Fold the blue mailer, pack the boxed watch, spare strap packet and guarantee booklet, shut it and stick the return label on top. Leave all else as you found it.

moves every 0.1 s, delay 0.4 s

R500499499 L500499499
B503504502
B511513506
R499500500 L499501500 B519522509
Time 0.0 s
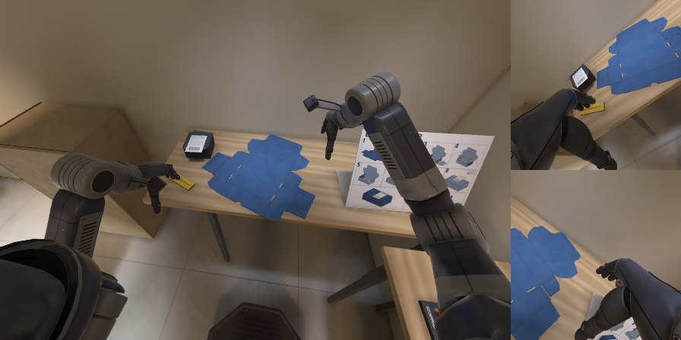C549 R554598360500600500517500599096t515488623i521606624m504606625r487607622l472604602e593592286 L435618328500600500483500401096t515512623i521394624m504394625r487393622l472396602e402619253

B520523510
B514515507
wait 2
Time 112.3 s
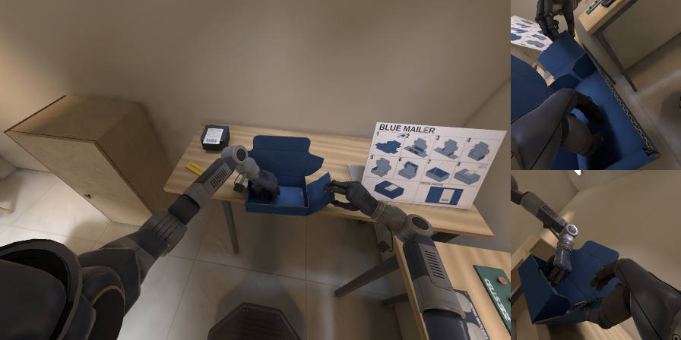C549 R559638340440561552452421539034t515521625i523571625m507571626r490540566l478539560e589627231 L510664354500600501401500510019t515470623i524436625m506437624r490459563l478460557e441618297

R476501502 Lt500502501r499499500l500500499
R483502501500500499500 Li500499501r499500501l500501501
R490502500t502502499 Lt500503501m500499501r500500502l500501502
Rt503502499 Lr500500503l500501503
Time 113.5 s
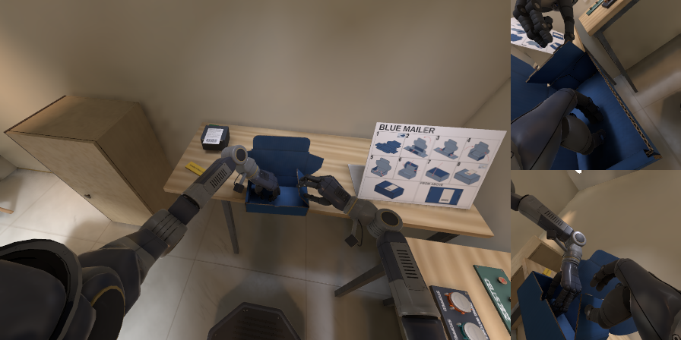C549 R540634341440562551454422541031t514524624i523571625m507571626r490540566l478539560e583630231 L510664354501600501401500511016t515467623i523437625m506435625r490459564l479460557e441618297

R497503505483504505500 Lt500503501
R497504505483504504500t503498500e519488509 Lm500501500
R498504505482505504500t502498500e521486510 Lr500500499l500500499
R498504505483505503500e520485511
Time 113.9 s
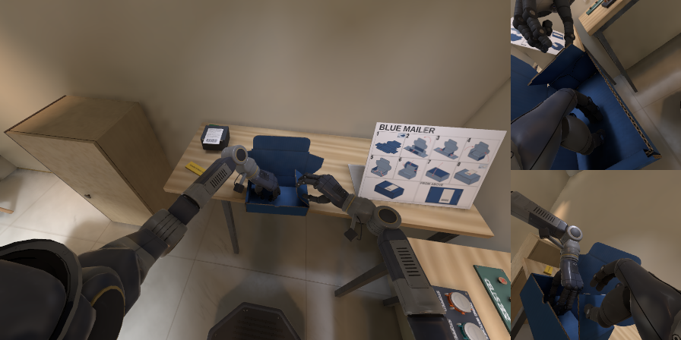C549 R539636342439568541460429558030t515525624i523571625m507571626r490540566l478539560e588627233 L510664354500600501401500511016t515467623i523437624m506435625r490460565l479460558e441618297

R497504504484505502500t501497500e521484513 Lm500500501
R496505503484506498500e524479515 Lt500504501
R496506503484507494500e526474519
R496506503485507493500t500497501e524470523 Ll500500501
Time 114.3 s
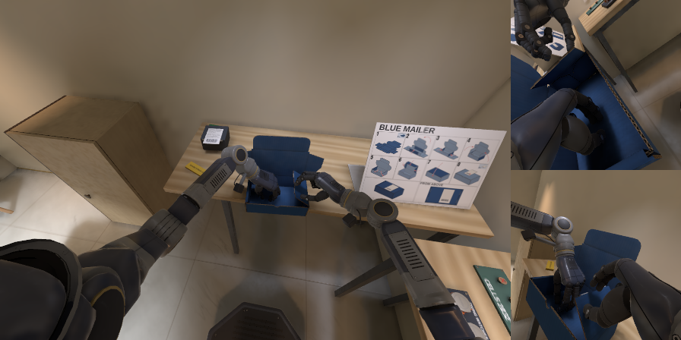C549 R539637344437573526468445577032t517524624i523571625m507571626r490540566l478539560e597622237 L510664354500600501401500511016t515467623i523437625m506436625r490460564l479460558e441618297

R496506503486507492500 Lr500500501
R496505503487506491500t499497501
R496505503487505491500t499495501i500501501m500501500
R497504503490500490500t498495501
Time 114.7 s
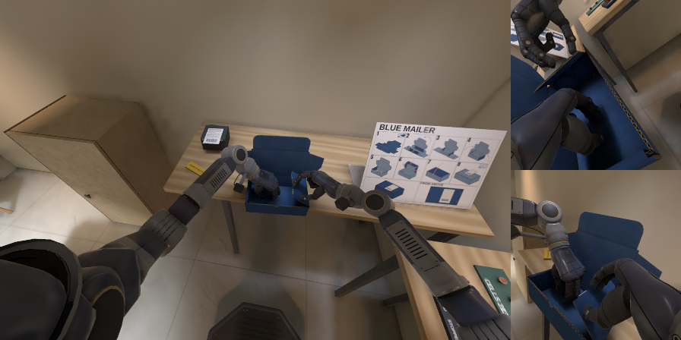C549 R538640345444582513474467591032t517524624i523571625m507571626r490540566l478539560e608610245 L510664354501600501401500511016t515467623i523437625m506436625r490460564l478461558e441618297

R499503502494493489500t498494500i500502500m500502499
R500502502497489489500t499499500
R499502501498487489500t500501499m499502500e500480523 Lm500499500
R499502501498486489500i500502500m499504501
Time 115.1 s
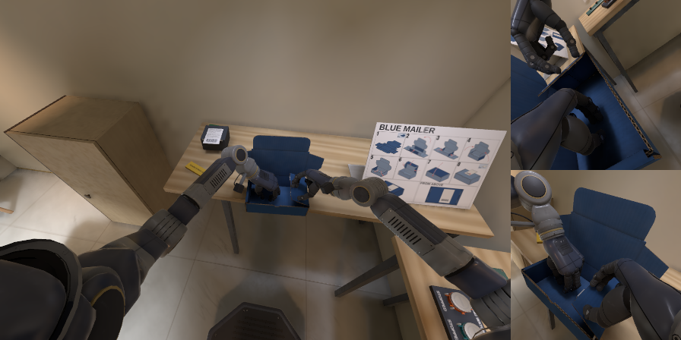C549 R537642346457590500475488596036t516520625i523572626m507571625r490540566l478539560e611601257 L510664354501600501401501511016t515467623i523437625m506436625r490460565l478461559e441618297

R499502501497486489500t500499500i500503500m499505501
R499501500498486489500m500505501
R500501500499485490500t500497500i500503500m500506501
R501501500499485492500t500497500i500503500m500506501
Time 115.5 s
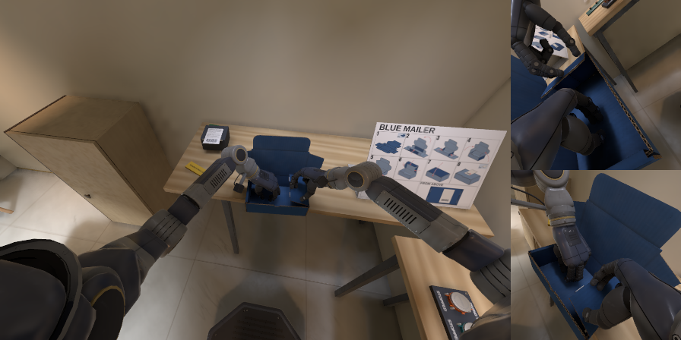C549 R538643346474596490456498590038t515520624i523574625m506573625r490540566l478539560e611593266 L510664354501600501401501511016t515467623i523437625m506436625r490460565l478461559e441618297

R501502500500486494500t500498500
R502502500502485495500t500496500i500504500m500508501
R503502500502485496500t500498500i500502500e496496507
R503502500502485497500t500495500i500504500m501510500
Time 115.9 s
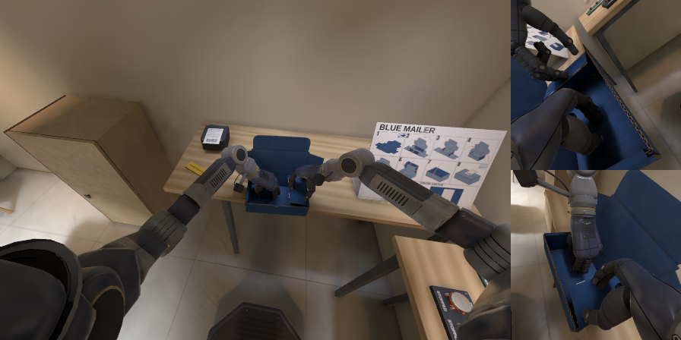C549 R539644345490598484439507579044t515517625i523577625m506576625r490540566l478539560e609588273 L510664354501600501401501511016t515467623i523437625m506436625r490460565l478461559e441618297

R503502500502485497500t500498500i500502500m501507500
R503504500503485499500t500495500i500505500m501509500
R502505500505486502500i500503500
R502507500506487505500t500496500i500504500m500507500
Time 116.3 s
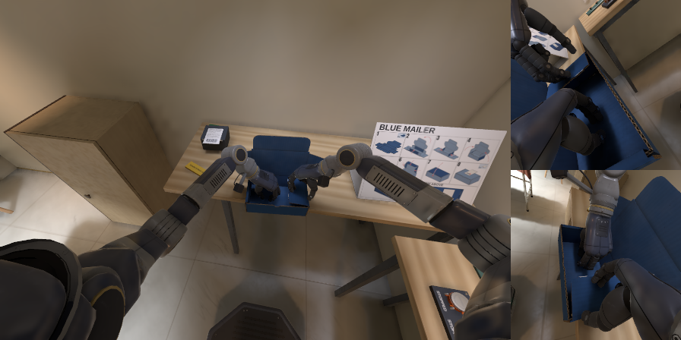C549 R541644346501599486421510561053t515514625i523580625m506583625r490540566l478539560e607586277 L510664354501600501401501511016t515467623i523437625m506436625r490460565l478461559e441618297

R502509500506487507500t500499500i500501500m500503500
R502510500506488506500m500501500e497513495
R500511500505488504500t500502500i500498500m500501500e496508499
R498511500503489500500t500503500i500496500m500496500
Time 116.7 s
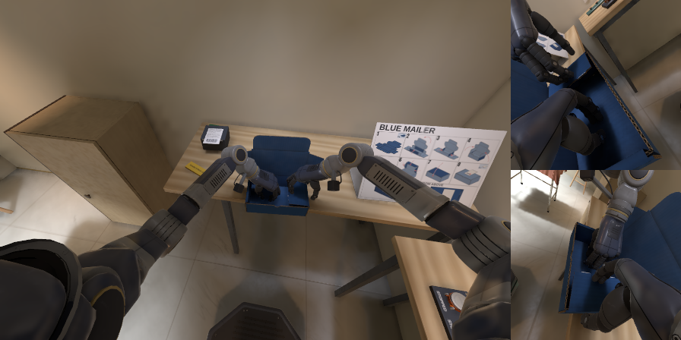C549 R542646346501600494410504543063t515509625i523585625m507590625r490540566l478539560e606590275 L510664354501600501401501511016t515467623i523437625m506436625r490460565l478461559e441618297

R498511500501490496500t500504500i500495500m500492501
R499510499498492492500m500489500
R499509498497493488500t500501500i500499500m500499500
R500508498496494487500t501513498i500493499m500494499r500501498l501500498
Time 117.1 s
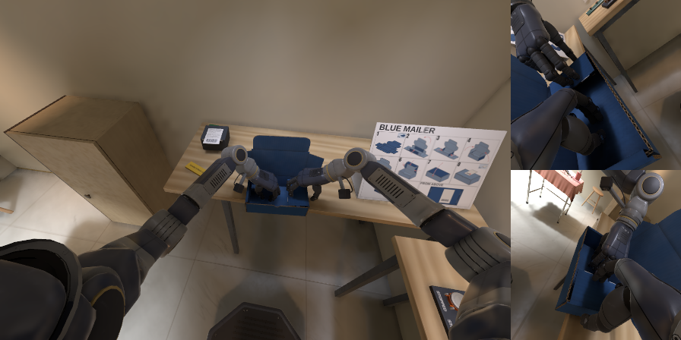C549 R542650346495600500404495528063t515510625i523585625m506591625r490540566l478539560e605594274 L510664354501600501401501511016t515467623i523437625m506436625r490460565l478461559e441618297

R502507499496495487500t502523496i499488499m500491499r500500497l501500497
R503507499496496489500t502531492i499483497m500485497
R503506499497497491500t502528492i499483497m500485497r500500497l501500497
R501506499498498492500t502528491i499483496m500487497r500500497
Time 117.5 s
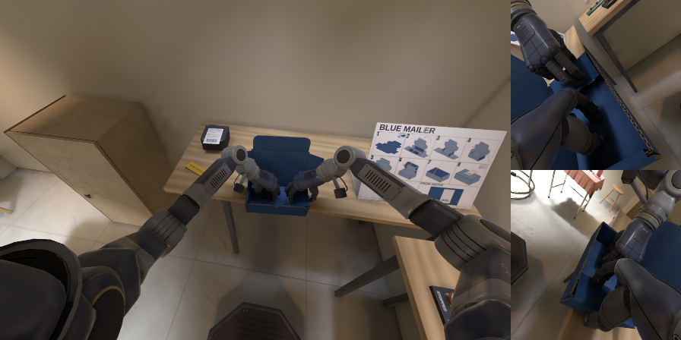C549 R543655345511599497402511515053t515514624i523580625m506585625r490540566l479539560e601591281 L510664353501600501401501511016t515467623i523437625m506436625r490460565l478461559e441618297

R499506499498498494500t502526492i499485497m499489498l500500498
R498505499498499496500t502524491i499486496m499491498r500500497l500500498
R500506499498500496500i499486497l500500498
R502507499t502524491i499488497r499500497l500501498
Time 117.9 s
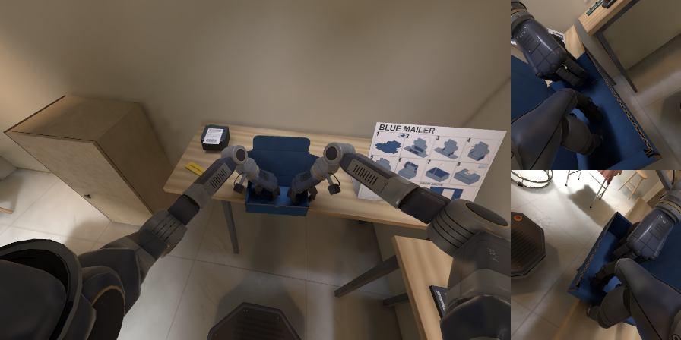C549 R545657345526596493404527509019t516533621i523566623m506568622r491540562l479539556e597587286 L510664354500600501401500511016t515468623i523438625m506436625r490460565l478461559e441618297

R502508499499500497500t502526490i499488497r499501498l500501498
R503509499500500497500t503529488i499486496m500491498l500501498e499498502
R502509499501499497500t503530487r500501499
R503510498501499497500t503531486i498486495m500491497r500501499l500501499
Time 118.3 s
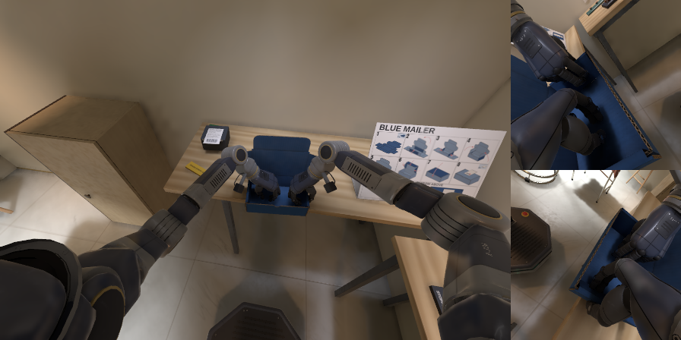C549 R546657345530595492405531508019t516531623i523564624m506566622r491540559l479540554e596586288 L511664354501600501401501511016t515467623i523437625m506435625r490460565l478461559e441618297

R503510498501500497500t503531486r500501499
R504511498501500497500m499491497r500501499l500501499
R504511498501499497500r500502499
R504511498502499496500
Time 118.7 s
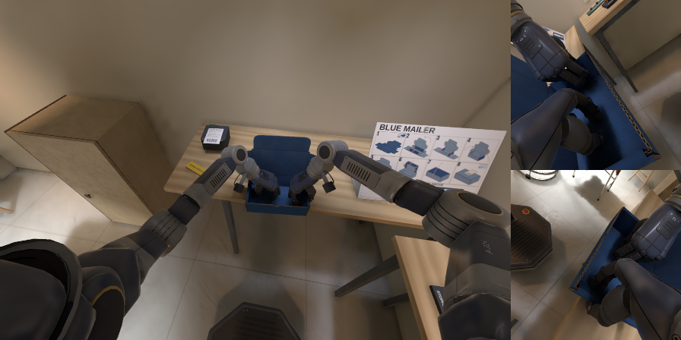C549 R546657346533594493406533508018t516531623i523564624m506566622r490541557l478541552e596585289 L511664354501600501401501510016t515467623i523437625m506435625r490460565l478461559e441618298

R503511499
R503510499501499501500
R503507499501499507500t504530486i499486496m500492498
R502503499502500512500
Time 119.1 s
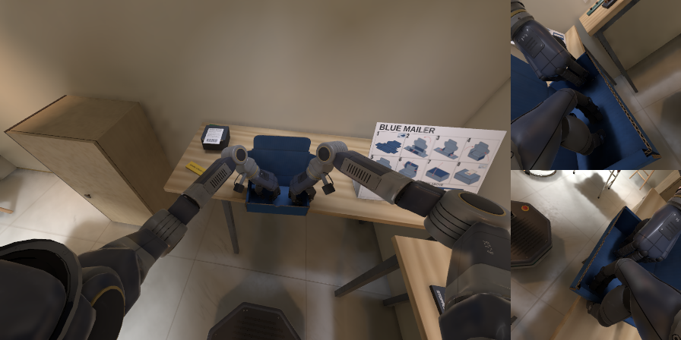C549 R546657345535594496407535508014t515533622i522562623m506563621r490543556l478542551e597584289 L511664354501600501401501510016t515467623i523437625m506435625r490460565l478461559e441618298

R503502499502500516500t504527488i499486496m500492498
R504501499501500514500t504527487i498484495m500491497
R503502499501500510500t503527487i498482494m500489496
R501502499i498480492m500487494
